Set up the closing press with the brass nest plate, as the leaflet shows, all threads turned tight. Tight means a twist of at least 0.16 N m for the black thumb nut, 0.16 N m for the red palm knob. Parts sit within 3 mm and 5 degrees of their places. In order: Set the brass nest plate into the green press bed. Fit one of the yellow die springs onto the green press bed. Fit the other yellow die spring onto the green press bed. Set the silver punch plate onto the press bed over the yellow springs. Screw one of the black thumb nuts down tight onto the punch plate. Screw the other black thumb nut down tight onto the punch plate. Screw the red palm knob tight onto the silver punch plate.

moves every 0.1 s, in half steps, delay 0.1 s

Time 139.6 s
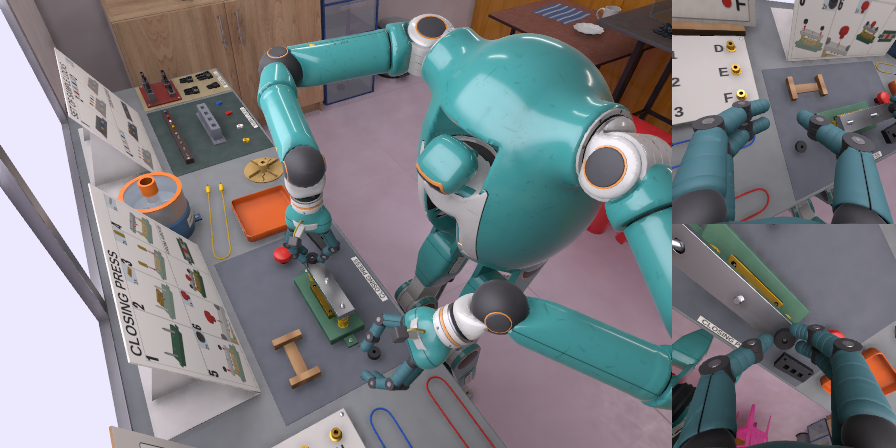C546 R486678400499600501403499526022t500479645i512515646m488521647e471613473 L514670338432573505478473594031t500524644i512476646m488476646e625639311

R475470527480504507500t500490500i500515500m500510500 L505532535539440460500
R459470544465508513500t500490501i500515501e491480610 L504532537534438460500
R449474558454510516500t500494500m500506500 L504532537530436459500
R444478567449510517500 L504532537524434461500
R441480568446512518500i500502500 L504530537521432463500
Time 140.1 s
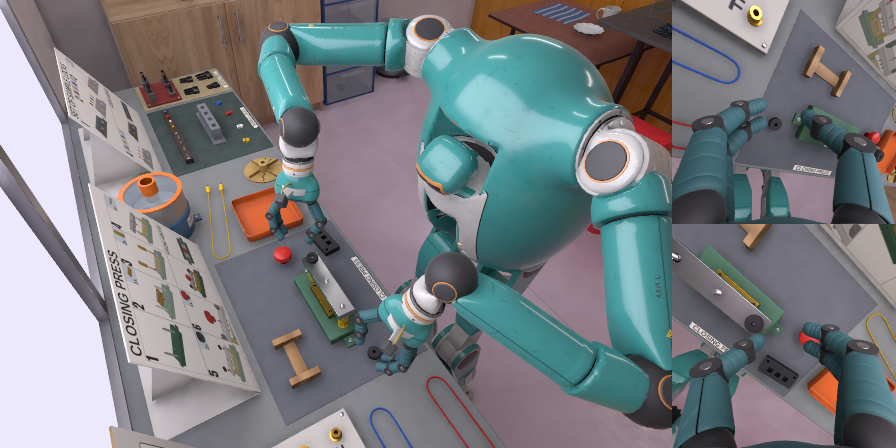C546 R476671410488595472405498532043t500470645i512529647m488530647e470610496 L516679347461592502423466553037t500527645i512474647m488474647e605649314

R441482568445512520500t500499500 L504532537516430463500e427508523
R439482567447512521500 L505532535512430463500e430478506
R444482563451510518500 L504530530507434467500e437458497
R452486553457508515500 L504528525505442471500e446460497
R465486538468506512500 L501516519502458480500e462466499
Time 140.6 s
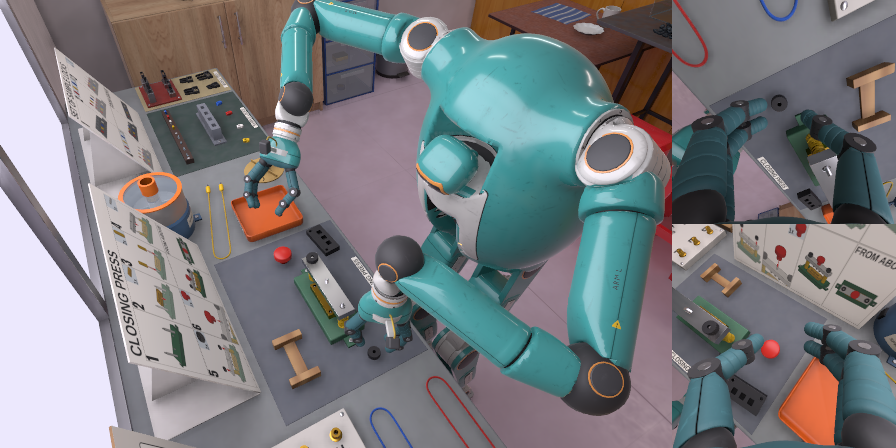C546 R460665427469569435409499542045t500469645i512530646m488530647e484608536 L518688357492600499401492493037t500527645i512474647m488474647e586647318

R480494523480504507500 L502512513502474488500e476476498
R490498510489502503500 L502506505501488494500e490486497
L500502500501496498500
L500498500
hold
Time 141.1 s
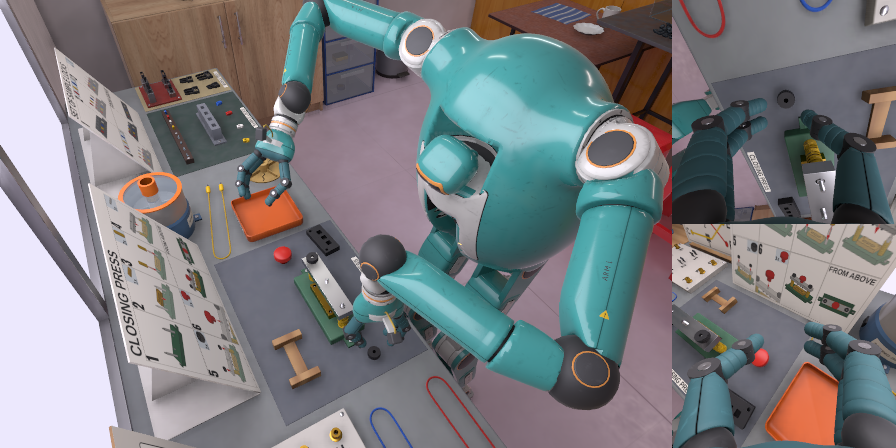C546 R455664432464558427410501544045t500469645i512530646m488530647e491607544 L518690359500600500403500476037t500527645i512474647m488474647e580642318

L500502500t500497500i500503500m500503500
L497508496t500496499i500504499m500504499
L497518494t500498500i500502500m500502500
L497530494t500495499i500504499m500504499
L497538494t500500501i500500501m500500501
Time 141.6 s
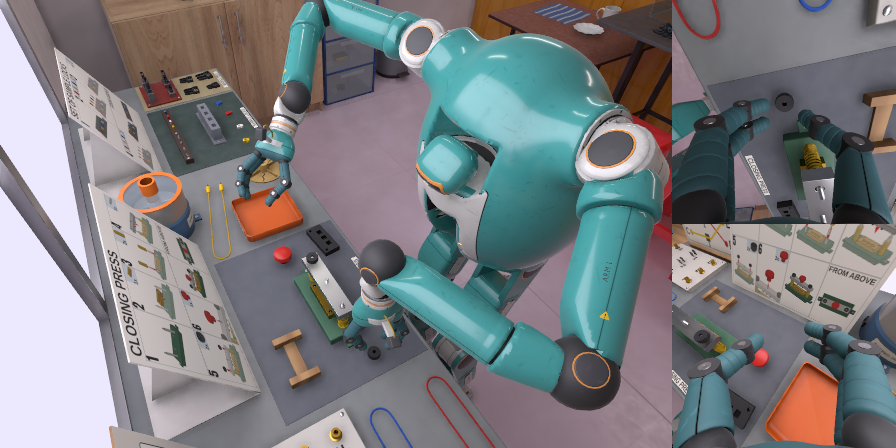C546 R455664432464558427410501544045t500469645i512530646m488530647e491607544 L518693358500600500403500476031t500525645i512476646m488476646e580643318

L497532496
L500520500
L500510500t500501500m500499500
hold
hold
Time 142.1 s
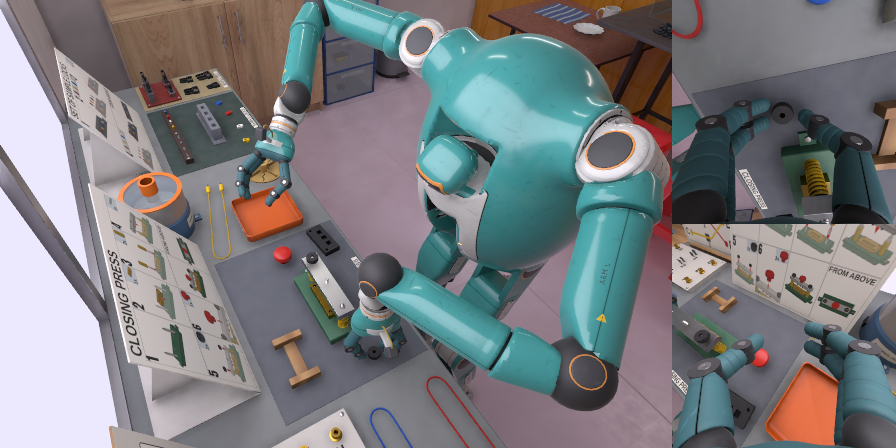C546 R455664432464558427410501544045t500469645i512530646m488530647e491607544 L517699357500600500403500476031t500525646i512476647m488476647e581645319

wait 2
L500502500
L501504498
L500506500
L498506499
L500506500
L500506500
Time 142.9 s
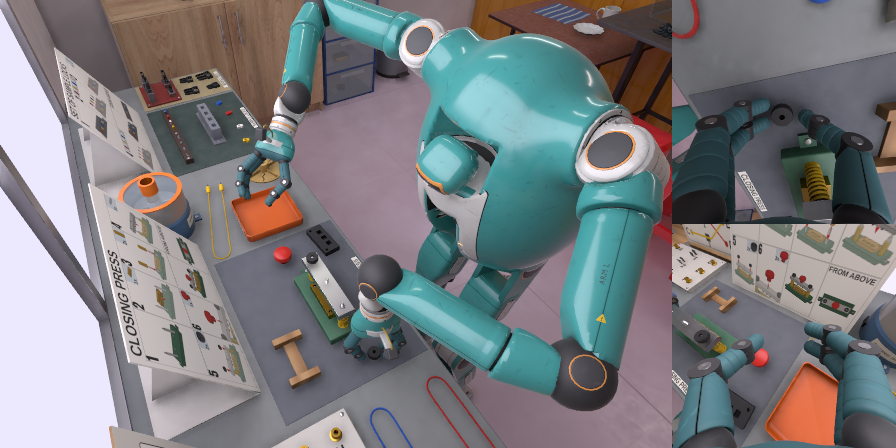C546 R455664432464558427410501544045t500469645i512530646m488530647e491607544 L517700357500600500403500476032t500525645i512476647m488476647e582646319

hold
L500500500
Li500500499
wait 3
Li500500501
Lt500495500i500504501m500505500
hold
Lt500495500i500505500m500505500
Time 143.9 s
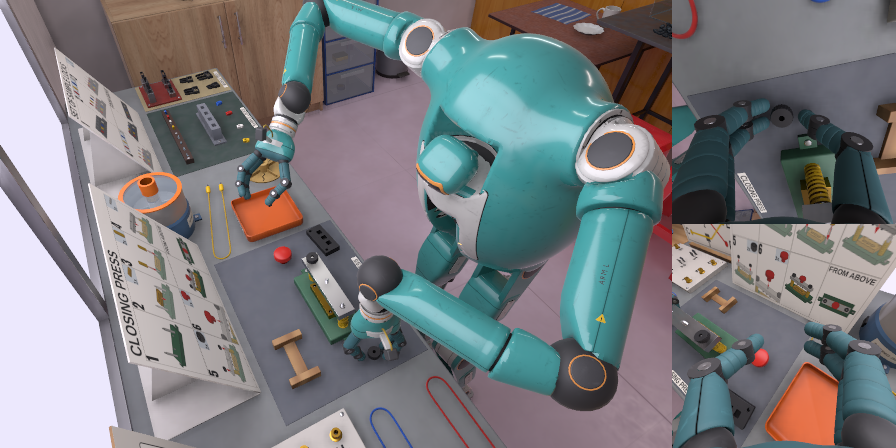C546 R455664432464558427410501544045t500469645i512530646m488530647e491607544 L517700357500600500403500476030t500524645i512477647m488476647e582646319

Lt500495500i500506500m500506500
Lt500495500i500506500m500506500
Lt500501500i500506500m500501500
L500500500502500501500t500499499i500502499m500502499
Lt500494498i500504498m500506498
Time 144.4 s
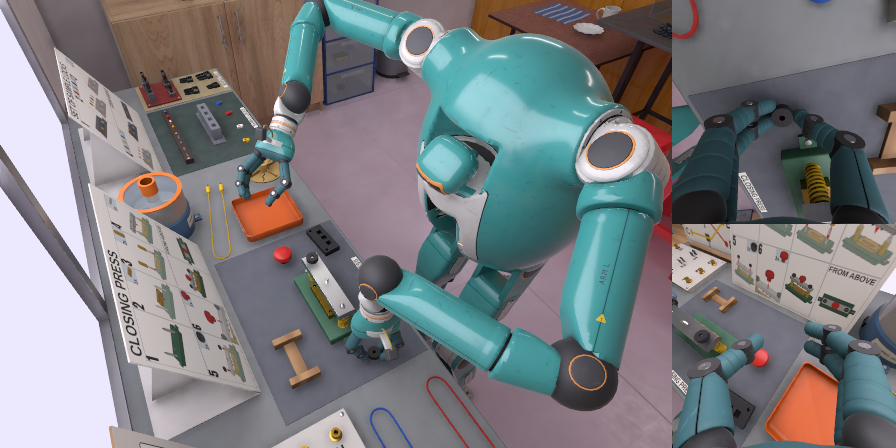C546 R455664432464558427410500544045t500469645i512530646m488530647e491607544 L517700357500600500403500476019t500519646i512483647m488481648e582646319

Lt500488496i500506497m500508497
hold
hold
Li500506498
Lt500491497
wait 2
L499492502500496500500
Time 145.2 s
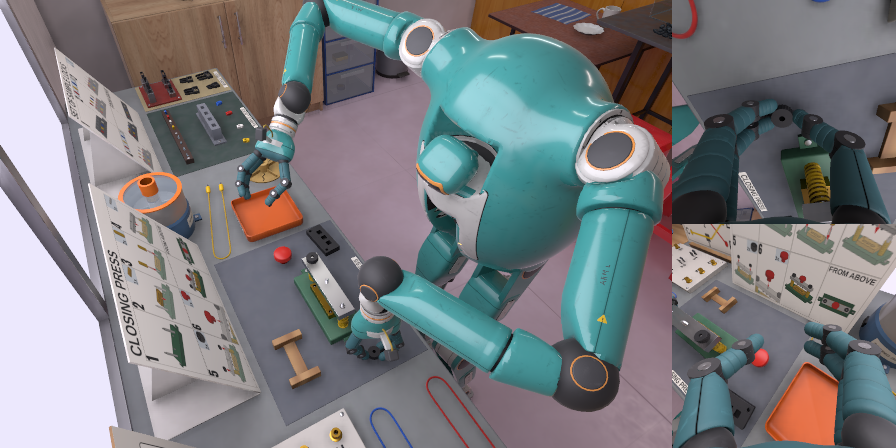C546 R455664432464558427410501544045t500469645i512530646m488530647e491607544 L517700357500600501403500476017t500517645i512485646m488482647e582646319

L497480501500490500500
L495462504498474499500
L491446509498456499500
L485432514500436500500e467454493
L480424519500420500500e458428488
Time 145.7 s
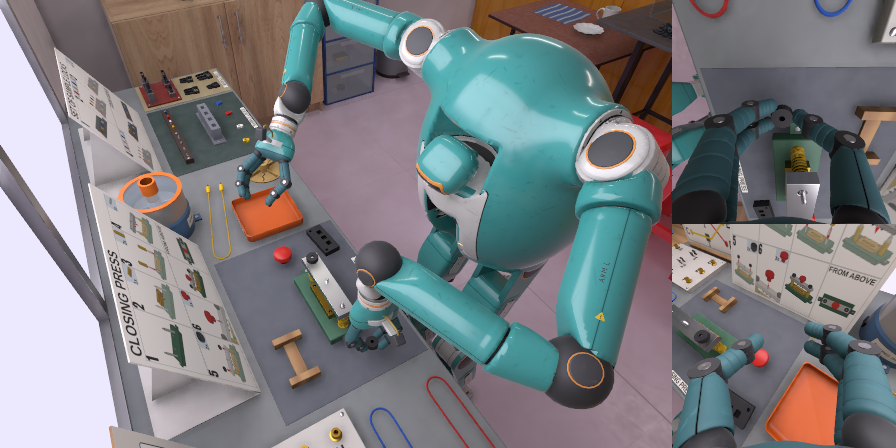C546 R455664432464558427410501544045t500469645i512530646m488530647e491607544 L516691359500600500412500453017t500517645i512484646m488482647e580644319

L472428526499412497500t500490496m500508497e451430498
L465442533499412497500t500489496i500507498m500509497e447442512
L460460539500416500500t500488495i500508497m500510496e446458522
L459474541500422500500t500487495i500509497m500511496e449480529
L464490535500440500500
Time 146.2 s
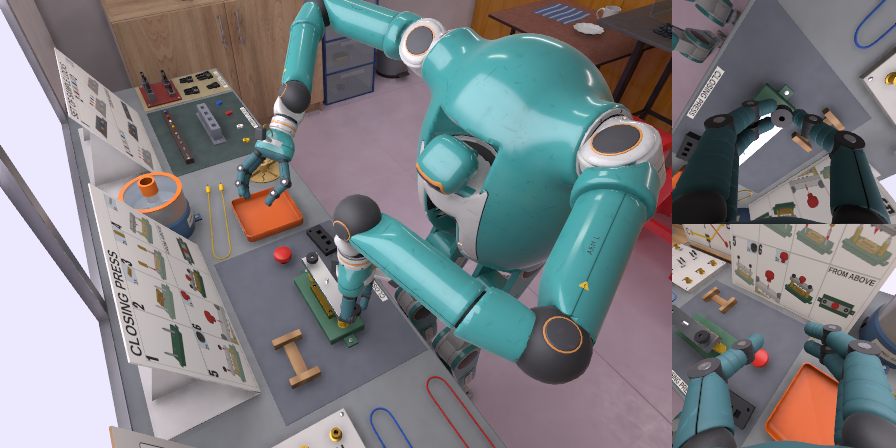C546 R455664432464558427410500544045t500469645i512530646m488530647e491607544 L507675367500600500471500404016t500517645i512485646m488483647e567628320

L472498526500458500500
L484502516500476500500
L494504506500490500500
hold
hold
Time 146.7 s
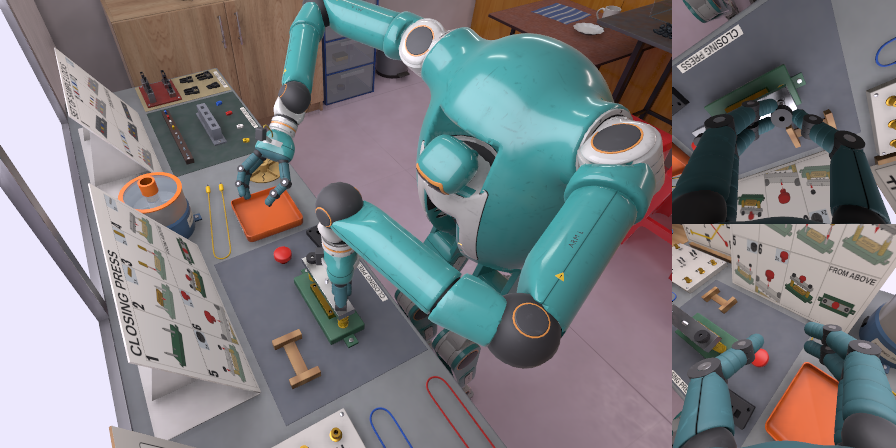C546 R455664432464558427410501544045t500469645i512530646m488530647e491607544 L502675372500600500498500400016t500517645i512485646m488483646e559628325

L500500500
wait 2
L502502501502500501500
L503506502
L503508502502500501500
L503508502502500501500
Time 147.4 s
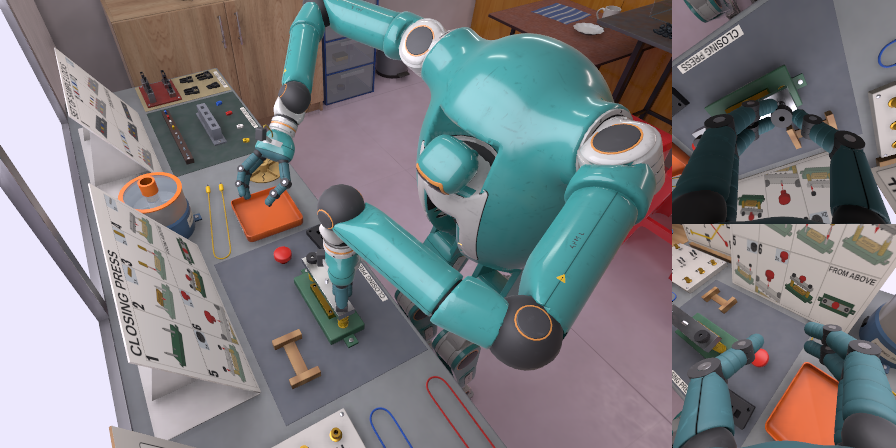C546 R455664432464558427410501544045t500469645i512530646m488530647e491607544 L503676372500600501498501400016t500517645i512485646m488483646e560629325

L503508502
L502510501502500501500
L500510500
L500510500
L500510500
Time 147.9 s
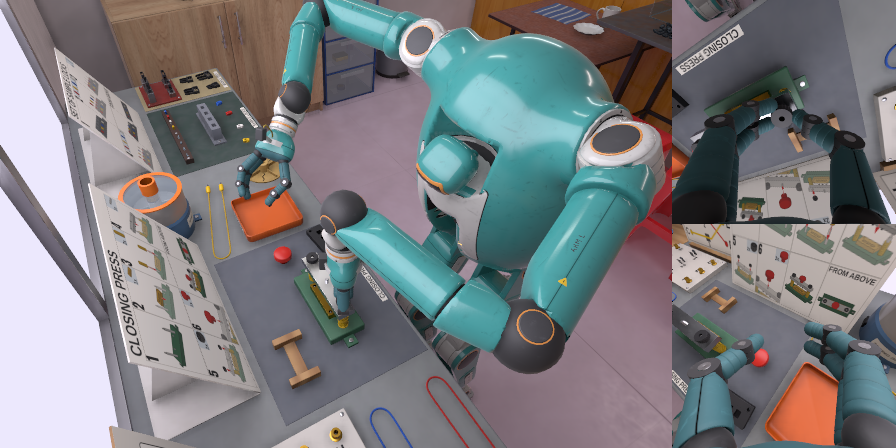C546 R455664432464558427410501544045t500469645i512530646m488530647e491607544 L503678372499600502498502400016t500517645i512485646m488483646e561631325

L500508500
hold
hold
L500502500500522500500
L499502502499550502500t500486494
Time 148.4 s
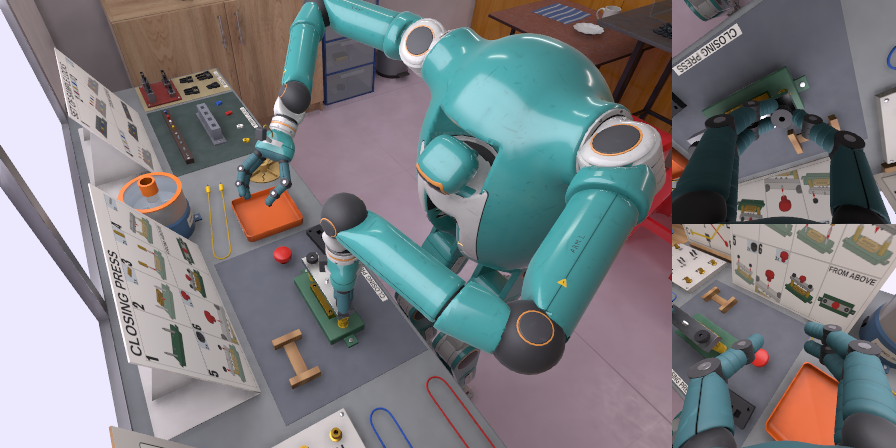C546 R455664432464558427410501544045t500469645i512530646m488530647e491607544 L503680372499600502497502400016t500517645i512485646m488483646e561631325

L497502501499578502500
L497500501499598502500
L499500502501608503500
L499500502501608503500
L499500502501608503500
